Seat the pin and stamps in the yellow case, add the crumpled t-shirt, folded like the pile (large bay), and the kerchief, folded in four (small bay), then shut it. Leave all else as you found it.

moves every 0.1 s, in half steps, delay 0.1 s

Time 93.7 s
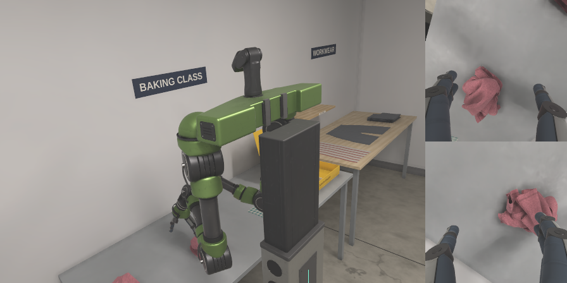C518 R470716613500600500511500401126t500425646i512574647m488574647e546682555 L443715550500600500406500534126t500575646i512426647m488426646e484684465

R432558495500518500500 L544556499500494500500
R436554493500516500500 L542552500
R456536495 L529536498500496500500
R480516497501506502500 L516518498
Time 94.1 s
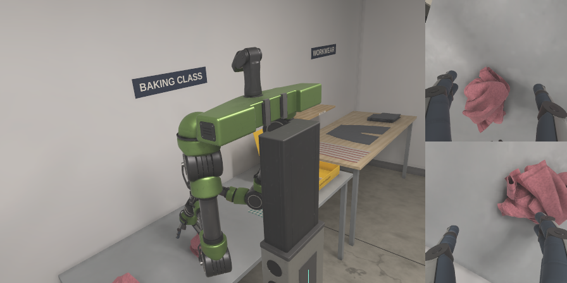C518 R457727612501600500501500400126t500425646i512574647m488574647e535679558 L451726550500600500405500531126t500575646i512426647m488426646e484683461

R497504497501502502500
hold
hold
R502504499500496500500t500504500i500496500m500496500 L504504499502494499500t500496500i500505500m500506501
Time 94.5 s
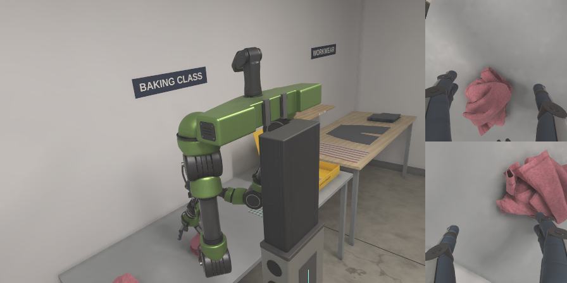C518 R457728611500600500500500400126t500425646i512574647m488574647e535678558 L452726550500600500405500531126t500575646i512426647m488426646e484683461

R503508497500492500500t500512500i500488500m500488500 L506510498504486501500t500488500i500512500m500513501
R503512497500488500500 L508514497506480500500m500513500
R504514494500486500500t500511499i500489499m500489499 L509514497507478502500t500490499i500510499m500511499
R505514496500486500500t500511500i500489500m500489500 L510514498506478500500t500490499i500510499m500511499
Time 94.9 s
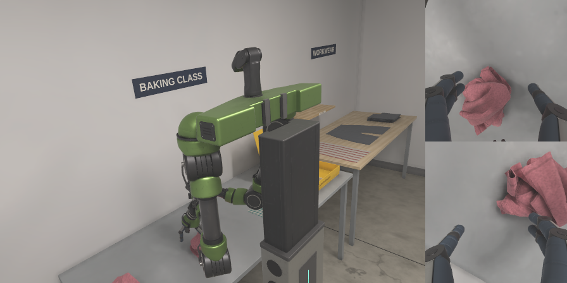C518 R457729611501600500505500400109t500436646i512562647m488562647e535679558 L452728550500600502403499523109t500564646i512437647m488439647e484683460

R507514495500488500500t500511500i500489500m500489500 L510516498504478501500t500489500i500511500m500512500
R505514496501488502500t500512500i500488500m500488500 L510516498504480501500t500488500i500512500m500513500
R504514494501488502500t500511500i500489500m500489500 L509516497505480502500t500488500i500512500m500513500
R502512495500486500500t500511500i500488500m500488500 L509514497507478502500t500489500i500512500m500512500
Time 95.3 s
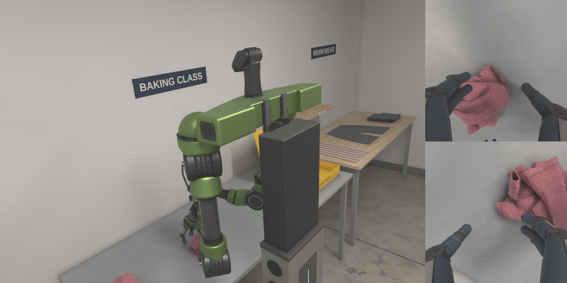C518 R458732611500600500513500401082t500450646i512549647m488549647e537679557 L454731550499600505400498510082t500551646i512451647m488453646e483683460

R504512494500486500500t500512500i500488500m500488500 L509516497506478500500t500489500i500512500m500512500
R505514496500486500500t500512500i500488500m500488500 L509516497506478500500t500488500i500512500m500512500
R505514496500488500500t500512500i500488500m500488500 L509516497506480500500t500488500i500512500m500506500
R505514496500488500500t500503499i500497499m500497499 L510516498506480500500t500495500i500505500m500505500
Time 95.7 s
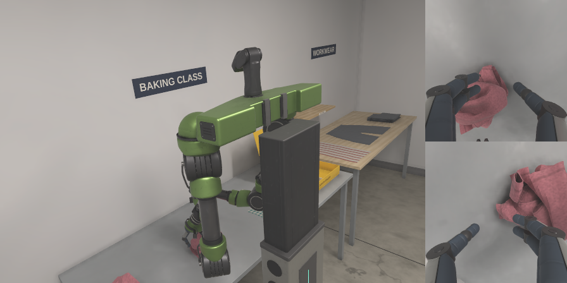C518 R458735610501600500522500402050t500466646i512533647m488533647e540680556 L455734550497599510400498495050t500535646i512467647m488468646e483683459

R504514494500488500500t500511497i500491498m500491498 L510516498504480501500t500495500i500505500m500504500
R504514494500488500500t500503500i500498500m500498500 L510516498504478501500t500496499m500503500
R504514494501488502500t500511498i500492499m500492499 L510514498506478500500t500490498i500507499m500507499
R504514494501486502500t500499501i500500501m500500501 L509516497506478500500t500497500i500503500m500502500
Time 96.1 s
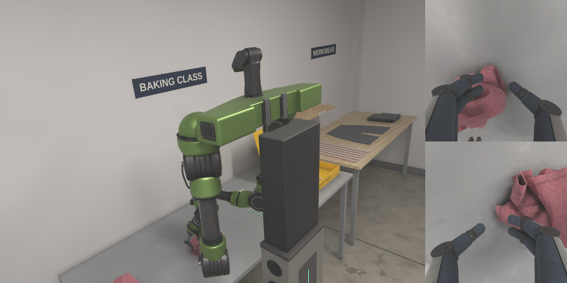C518 R459738609501600500529500404037t500473644i512527646m488527646e541681555 L457737550496599512402498482039t500528645i512472647m488472646e483683460

R504514494500486500500 L509516497507478502500t500501500i500501500m500499500
R503512497500486500500 L509516497505478502500t500503501m500498501
R503512497500488500500 L509514497504480501500i500499500
R503512497500488500500 L510514498504480501500
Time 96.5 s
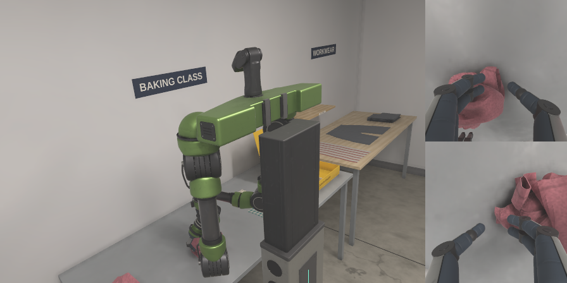C518 R459740609501600500536500407039t500472645i512527647m488527647e542681555 L458740549493599515404498471039t500528645i512473647m488472647e483683460

R504514494500488500500 L510514498506480500500i500499500
R504514494501488502500 L510516498506478500500
R504514494501488502500 L509516497506480500500
L508510497504486501500
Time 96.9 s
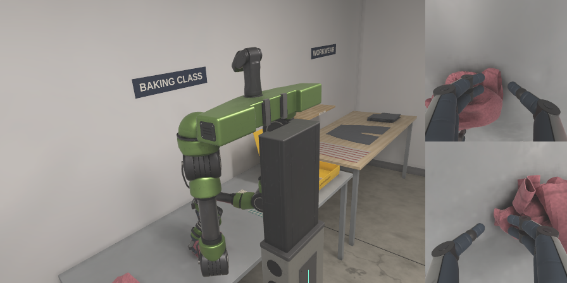C518 R460743608500600500543500410039t500472645i512527647m488527647e544681554 L460743549491598518410499457040t500529646i512472647m488472647e482683461

R503504497500496500500
R502500499
hold
hold
hold
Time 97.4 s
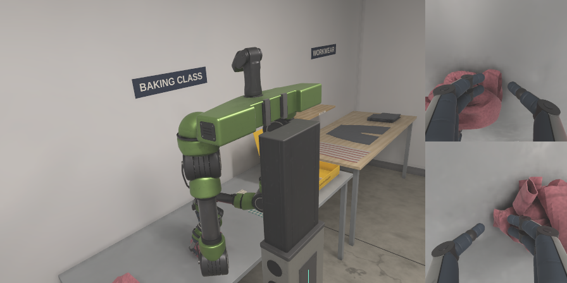C518 R460744608500600500545500411039t500472645i512527647m488527647e545681554 L460744549490598518411500455040t500529646i512472647m488472647e482683461

hold
R499506498 L501508502
R499516496 L499516504
R499524496 L498522507
R499526496 L496524508
R499526496 L496524508
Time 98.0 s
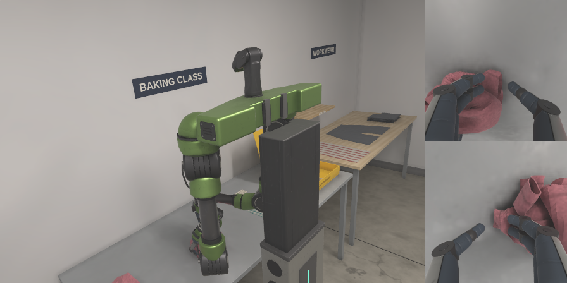C518 R459746608500600500545500411039t500472645i512527647m488527647e544681554 L460747550490598518411500455040t500529646i512472647m488472647e482683462

R499526496 L496524506
R501526496 L498524505
R499526496 L498524507
R499526496 L498524507
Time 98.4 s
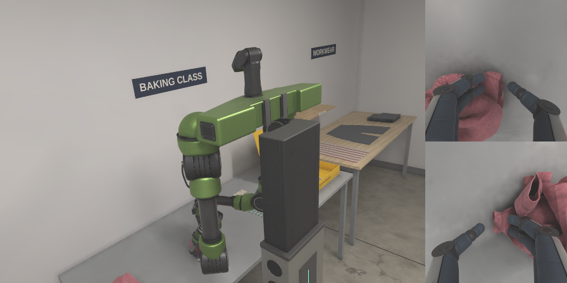C518 R459751607500600500545500411039t500472645i512528647m488527647e543681555 L459751551490598518411500455040t500529646i512472647m488472647e482684464

R499524496m500501500 L496522508
L497516503
R501510497
Rm500502501
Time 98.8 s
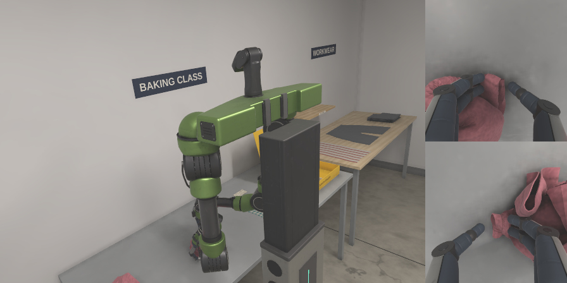C518 R459754607500600500545500411039t500472645i512528647m488527646e542681555 L458754553490598518411500455040t500529646i512472646m488472647e482684466

hold
Ri500501500
Rm500503502
Rt500503500i500496500m500499501 Lt500496500i500503501m500505500
Rt500504500m500497501 Lt500495500i500504501m500506500
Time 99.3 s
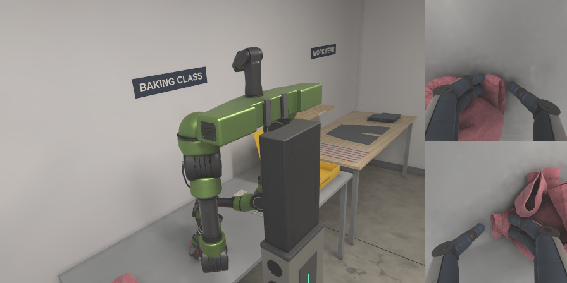C518 R459754607500600499545499411039t500472645i512528646m488527646e542681555 L458755553491598519411500455039t500529646i512472646m488472647e482684466

Rt500504500i500496500m500497501 Lt500495500
Rt500504500i500495500m500497501 Lt500495500i500505500m500506500
Rt500504500m500497501 Lt500495500i500506500m500506500
Rt500504500i500496500m500497501 Lt500495500i500506500m500506500
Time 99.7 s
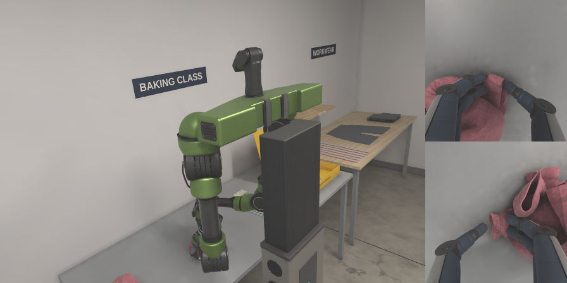C518 R458754607500600499545499411029t500477645i512523646m488523645e542681555 L458754553491598519411500455027t500522646i512475647m488480647e482684466

Rt500504500i500495500m500497501 Lt500495500i500506500m500506500
Rt500504500m500497501 Lt500495500i500506500m500506500
Rt500504500i500495500m500497501 Lt500495500i500506500m500506500
Rt500504500i500495500 Lt500495500i500505500m500506500
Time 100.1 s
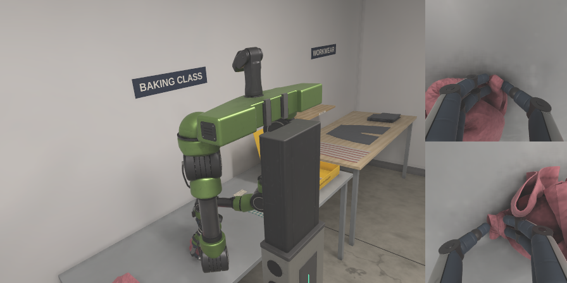C518 R458754607500600499545499411021t500482645i512519646m488520645e542681555 L458754553491598519411500455015t500516646i512481647m488486647e482684466

Rt500504500i500495500m500498501 Lt500495500i500505500m500506500
Rt500504500i500495500m500498501 Lt500495500i500505500m500506500
Rt500504500i500495500m500498501 Lt500495500i500505500m500507499
Rt500504500i500495500m500498501 Lt500494500i500505500m500507499
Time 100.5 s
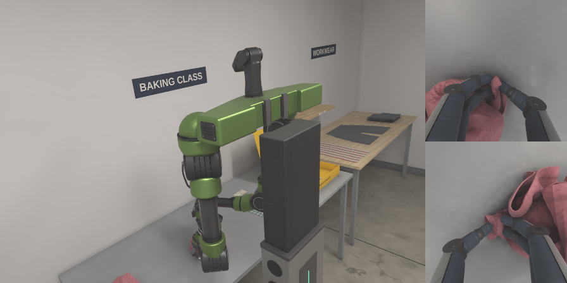C518 R458754607500600499545499411012t500487645i512515647m488516645e542681555 L458754553491598519411500455005t500510646i512486647m488492647e482684466

Rt500504501i500495500 Lt500494500i500505500m500507499
Rt500504501i500494500m500498502 Lt500493499i500505500m500507499
Rt500505500i500494500 Lt500498499i500505500m500503499
Rt500506499i500493499m500498501 Li500506500
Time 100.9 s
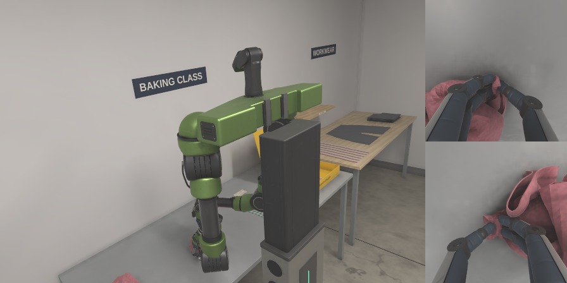C518 R458754607500600500545500411005t500491646i512512648m488514646e542681555 L458754553490598519411500455000t500509647i512490647m488493649e482684466

Rt500507499i500493499m500497501
Ri500493499m500497501 Li500506499
Rt500502499i500497499m500501501 Li500507499
Rt500511495i500489496m500494498
Rt500519490i500482492m500487495 Li500506499
Rt500525485i500478489m500482493 Lt500488495i500507497m500510496
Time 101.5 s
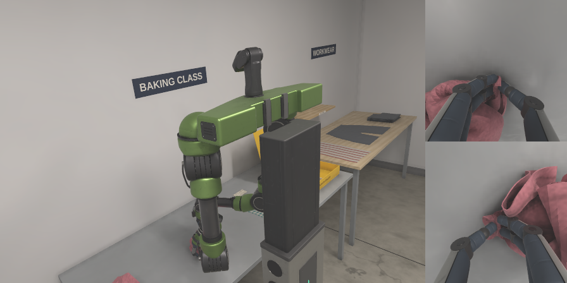C518 R458754607500600500545500411000t500495646i512510648m488512646e542681555 L458754553490598519411500455000t500509647i512495647m488494648e482684466

Ri500478489 Lt500480490i500513493m500516492
Lt500474485i500519490m500521489
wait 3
R503500503 L500494494
R502490506 L498486490
R503484508 L497478486
R503478509 L496476484t500481490i500514493m500515493
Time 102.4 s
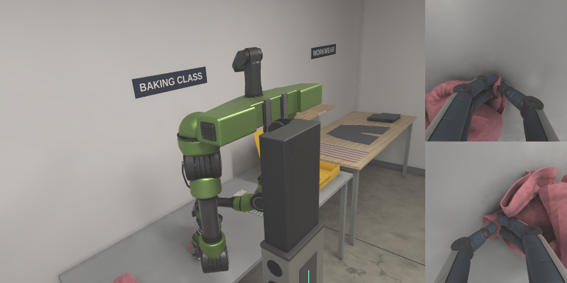C518 R458753607500600499545499411000t500495646i512509648m488512646e543681555 L458753552490598518411500455000t500508646i512495647m488495647e482684464

R503474509 L496474484t500487494i500509496m500510496
R503472508 L499474485
R501472508 L499474485
R503472508 L496474484
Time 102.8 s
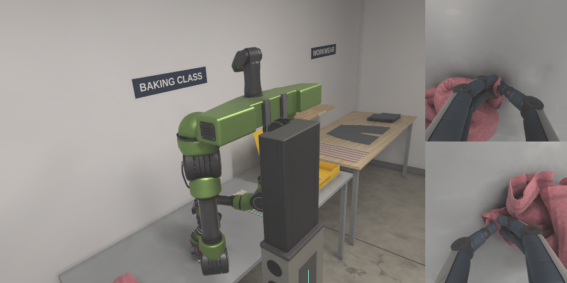C518 R459749609500600500545500411000t500495646i512509648m488512646e543681555 L457749549490598518411500455000t500508646i512495647m488495647e482683461

R510466516500504500500 L486466486493508498500
R518458521500510500500 L478458487488518496500
R525452527500512500500 L473452484485526495500
R527450527500514500500 L473450484483528495500
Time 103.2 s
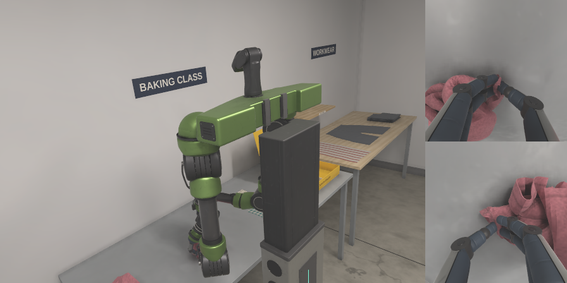C518 R460744611500600500543500410000t500495646i512509647m488513646e543681555 L455744547492598516409499459000t500508646i512495647m488495647e483683460

R529450528500514500500m500482492 L472450482484528497500
R529450528502514499500 L472450482484528497500t500486494m500511495
R529448528502514499500 L472450482483528495500t500487494m500510495
R527452527502514499500 L473452484483528495500t500485493i500511495m500512494
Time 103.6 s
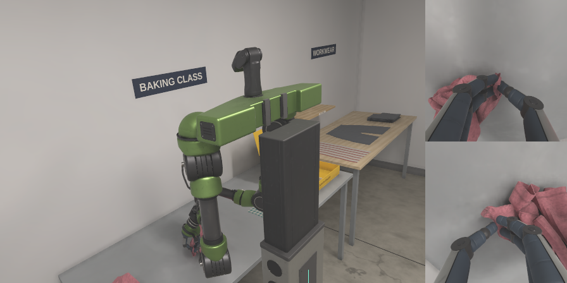C518 R464735616500600500535500407000t500495646i512509647m488513647e545681556 L450735544497600507403499475000t500508646i512495647m488495647e484683460

R520466520 L481466488t500483491i500513494m500514493
R511482513 L490484491494510500500t500481490i500515493m500516492
Lt500479489i500516492m500518491
L500500494498500501500t500477487i500518491m500519490
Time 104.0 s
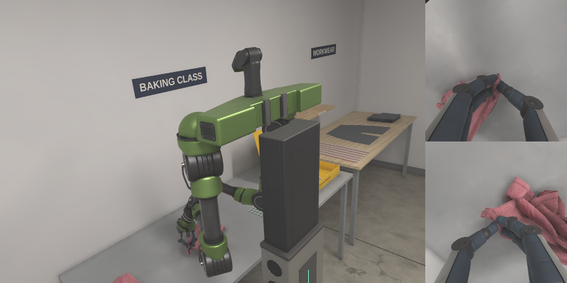C518 R468729619500600500530500405000t500496645i512508647m488516647e545681556 L447729543500600501401500488000t500507646i512495647m488495647e484683461

Lt500477486i500519490m500520489
R503498501502502499500
hold
hold
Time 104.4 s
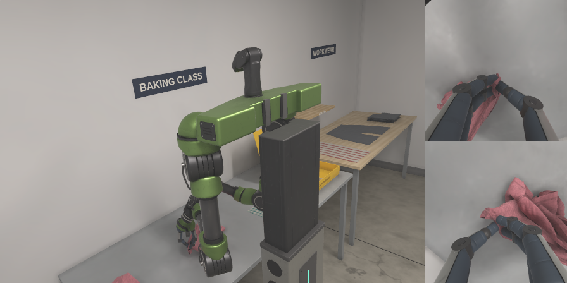C518 R468729619500600500529500404000t500496645i512509647m488516647e545681556 L447728543500600500401500488000t500507645i512495647m488495647e484683461

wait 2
R489512498500498500500
R476526492
R467536486502496499500
R465540485502496499500
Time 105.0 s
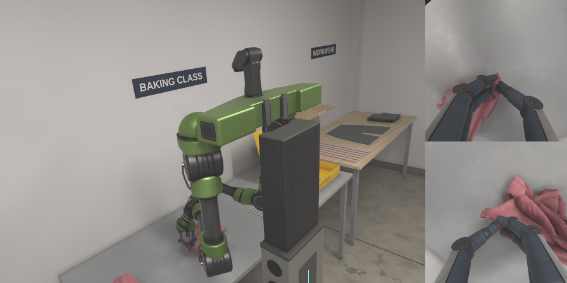C518 R465732618500600499530499405000t500496645i512509647m488516647e543681557 L447728543500600500401500488000t500507645i512495647m488495647e484683461

R462540484502494499500
R462540482500494500500
R463540481500494500500
R463540481501494502500
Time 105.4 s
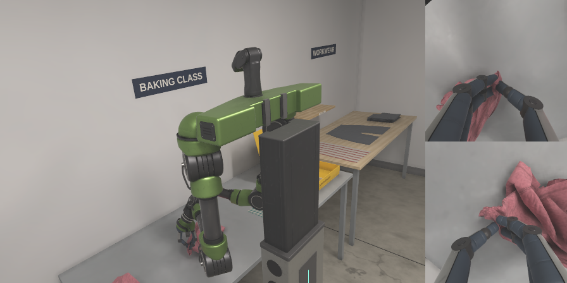C518 R459739615501600499534499406000t500496645i512509647m488515647e539680558 L447729543500600500401500488000t500507645i512495647m488495647e484683461

R463540481503494501500
R465538481
R474526486500496500500
R488514491500498500500
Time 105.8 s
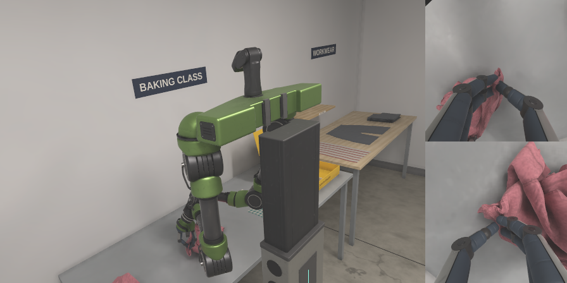C518 R453745612501600500537500407000t500496645i512509647m488514647e535679558 L447729542500600500401500488000t500507645i512495647m488495647e484683461

hold
hold
R502498499
hold
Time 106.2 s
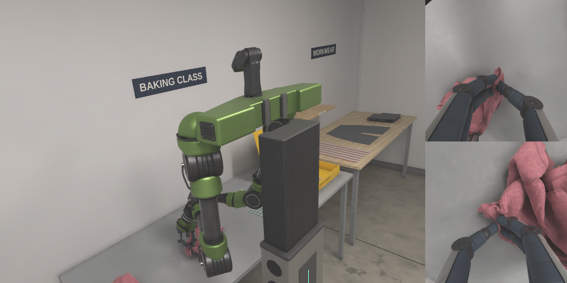C518 R452746612501600500538500407000t500496645i512509647m488514647e535678558 L447729542500600500401500488000t500507645i512495647m488495647e484683461

Rt500521487m500481492
Rt500511493i500489494m500489495
Rt500489499i500507498m500505498
Rt500480500i500518499m500515500
Rt500473501i500522500m500518500
Rm500513501 Lt500482491i500515493m500516492
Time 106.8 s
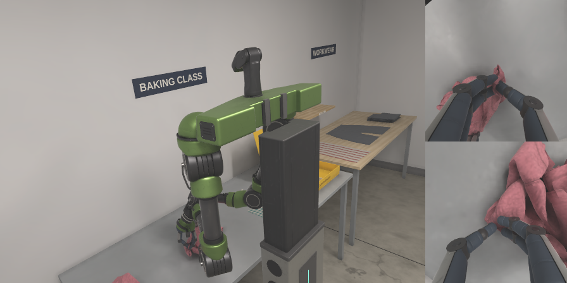C518 R452746612501600500538500407020t500483645i512518646m488522646e535678559 L447729542500600500401500488000t500507645i512495647m488495647e484683461

Lt500488495i500510496m500511495
Rt500497500i500503500 Lt500489495i500509496m500510495
hold
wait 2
R506482504t500492500i500508500m500508500
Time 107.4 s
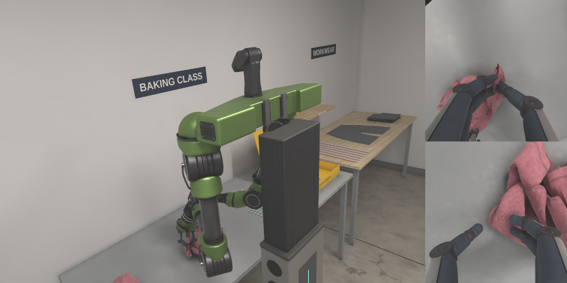C518 R452746612501600500537500407045t500469645i512531646m488531646e535678559 L447729542500600500401500488000t500507645i512494647m488495647e484683461

R512466509t500487500i500512500m500512500
R515454512i500511500m500511500
R517452511
R517452511
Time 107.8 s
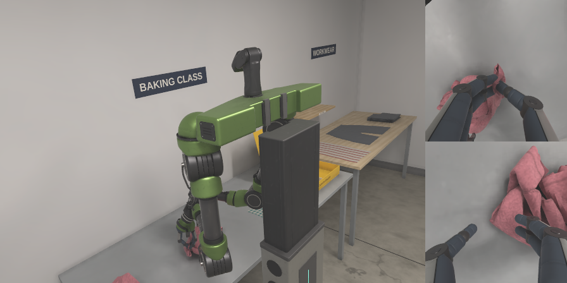C518 R453740614500600500537500407068t500456645i512542646m488542647e537679558 L447729542500600500401500488000t500507645i512494647m488495647e484683461

R520454510
R536458504
R556462497
R571464491
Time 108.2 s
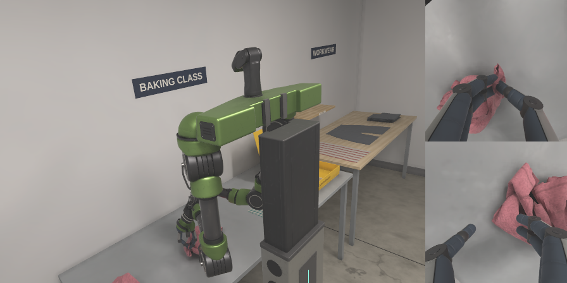C518 R459733615501600500537500407070t500456645i512542646m488543647e541680557 L446729542500600500401500488000t500507645i512494647m488495647e484683461

R577466489
R577466489
R575468490
R576468492
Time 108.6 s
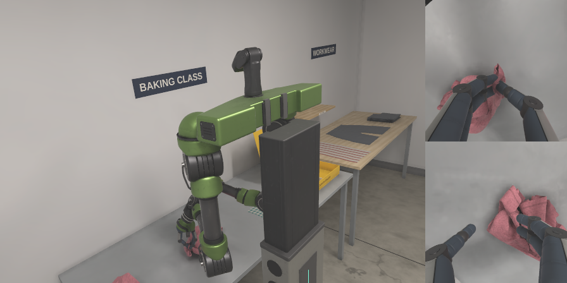C518 R472727613500600500537500407070t500456645i512543646m488543647e551683552 L447729542500600500401500488000t500507645i512494647m488495647e484683461

R571470491
R550478492
hold
R508496497
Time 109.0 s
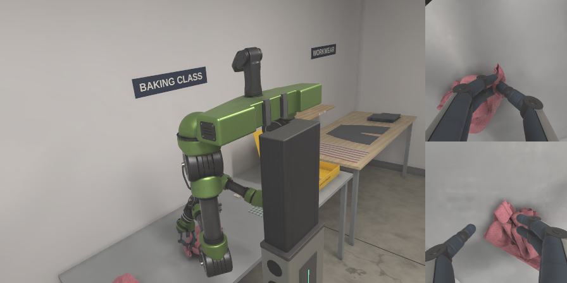C518 R481723612500600500537500407070t500456645i512543646m488543647e557683549 L447729542500600500401500488000t500507645i512494647m488495647e484683461

hold
hold
hold
R502514493t500505500i500496500m500496500
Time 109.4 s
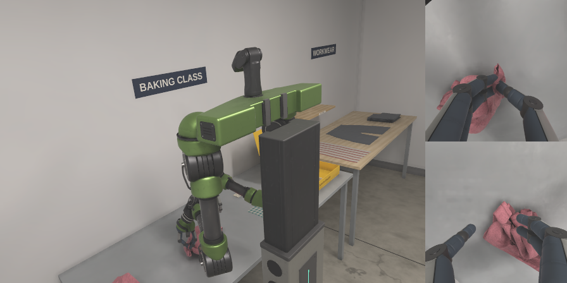C518 R482723612501600500537500407070t500456645i512543646m488543647e558683549 L447729542500600500401500488000t500507645i512494647m488495647e484683461

R502528489i500495500m500495500
R501538485t500505500i500495500m500495500
R500540483t500505500i500495500m500495500
R500542483t500505500i500495500m500495500
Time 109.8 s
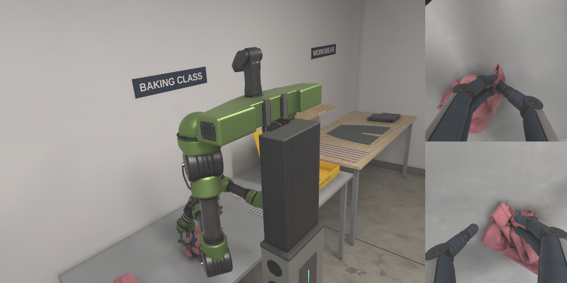C518 R482727610501600500537500407061t500461645i512538646m488538647e559684548 L447729542500600500401500488000t500507645i512494647m488495647e484683461

R500542483t500501500i500499500m500499500
R500542483t500507499i500495499m500495499
R501540485t500502500i500498500m500498500
R500526489t500506500i500495500m500495500
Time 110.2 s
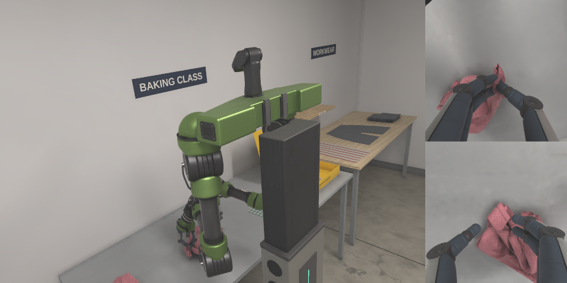C518 R481736607501600500537500407049t500467645i512533646m488533646e561684546 L447729542500600500401500488000t500507645i512494647m488495647e484683461

R502512493t500499501i500500501m500500501
hold
Rm500501500
hold
R502500499t500501500i500499500m500499500
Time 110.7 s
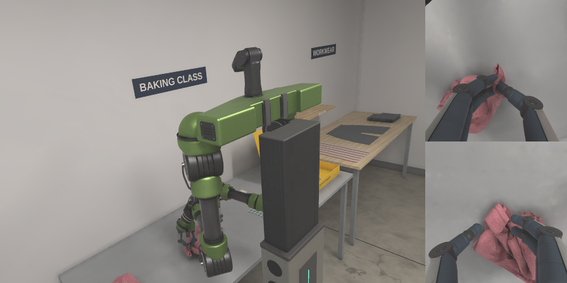C518 R482738607501600500537500407050t500466646i512533647m488533647e562684546 L447729542500600500401500488000t500507645i512494647m488495647e484683461

R504510499t500505499i500496499m500496499
R508522497t500501500i500499500m500499500
R511530496i500499500m500499500
R511532496t500499500
R512532498
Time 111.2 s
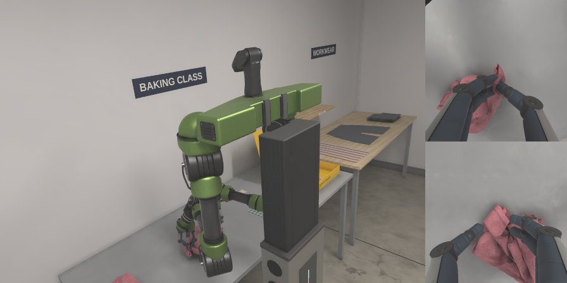C518 R483741607501600500537500407046t500468646i512531647m488531646e563684545 L447729542500600500401500488000t500507645i512494647m488495647e484683461

R512532498
R509532497
R506530498
R502530499
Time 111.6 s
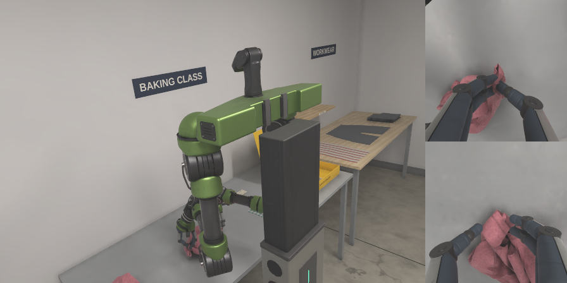C518 R484747606501600500537500407046t500468645i512531647m488531646e563684545 L447729542500600500401500488000t500507645i512494647m488495647e484683461

R502530499
R502530499
R501528497
R499518498
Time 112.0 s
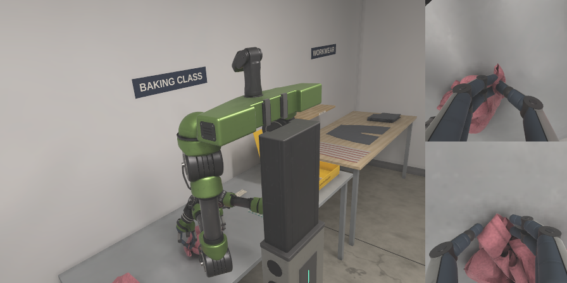C518 R484753606501600500538500407046t500468645i512531647m488531646e563684545 L447729542500600500401500488000t500507645i512494647m488495647e484683461

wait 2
R502500499
hold
Rt500504500i500496500m500496500
Rt500505500i500495500m500495500
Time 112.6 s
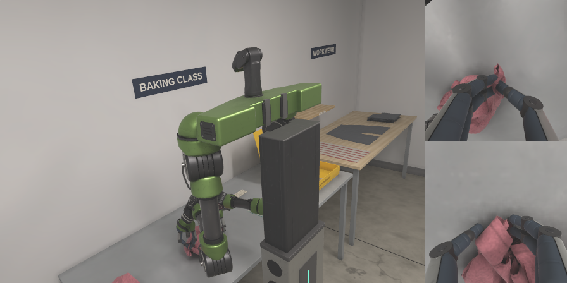C518 R484755606501600500537500407046t500468645i512531647m488531646e563684545 L447729542500600500401500488000t500507645i512494647m488495647e484683461

Ri500495500m500495500
Rt500505500i500495500m500495500
Rt500505500i500495500m500495500
Ri500495500m500495500
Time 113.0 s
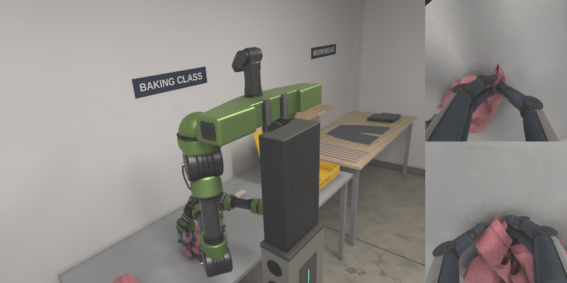C518 R484755606501600500537500407034t500474645i512525647m488525646e563684545 L447729542500600500401500488000t500507645i512494647m488495647e484683461

Rt500505500i500495500m500495500
Rt500504500i500495500m500495500
Rt500504500i500495500m500495500
Rt500504500i500495500m500495500
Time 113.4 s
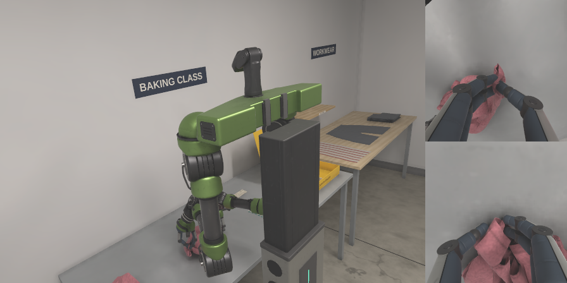C518 R484755606501600500537500407024t500479645i512520647m488520646e563684545 L447729542500600500401500488000t500507645i512494647m488495647e484683461

Rt500504500i500495500m500495500
Rt500504500i500495500m500495500
Rt500504500i500495500m500495500
Rt500504500i500495500m500495500
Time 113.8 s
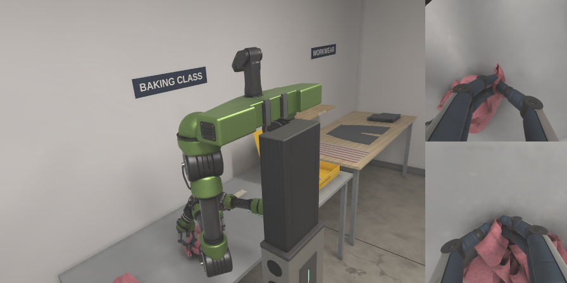C518 R484755606501600500537500407012t500484645i512513647m488513647e563684545 L447729542500600500401500488000t500507645i512494647m488495647e484683461

Rt500504500i500495500m500495500
Rt500504500i500495500m500495500
Rt500504500i500495500m500495500
Rt500505500i500494500m500495500
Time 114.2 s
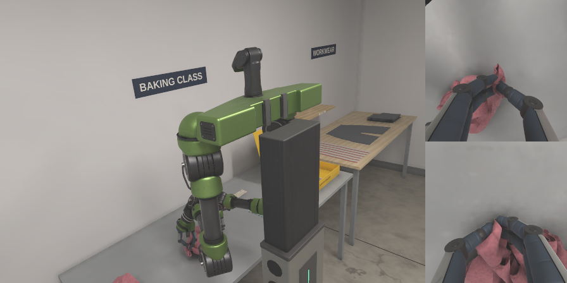C518 R484755606501600500537500407003t500488645i512508647m488509647e563684545 L447729542500600500401500488000t500507645i512494647m488495647e484683461

Rt500505500i500494500m500495500
Rt500505500i500494500m500494500
Rt500506499m500494499
Rt500507497i500493497m500493497
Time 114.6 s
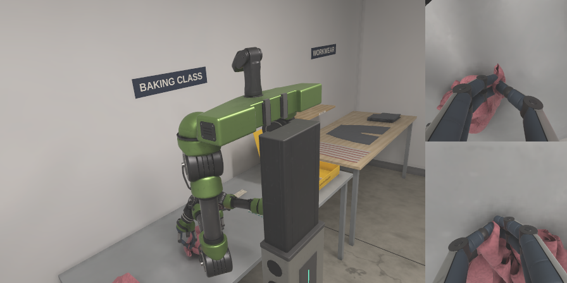C518 R484755606501600500537500407000t500491647i512504648m488506648e563684545 L447729542500600500401500488000t500507645i512494647m488495647e484683461

Rt500517492i500486493m500486493
Rt500524486i500480489m500479489
Rt500526485i500479488m500478488
hold
Ri500481489
Rt500524486
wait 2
R502484499 L496490501500502500500
R501470504 L489480506500506500500
R502460506 L484472508
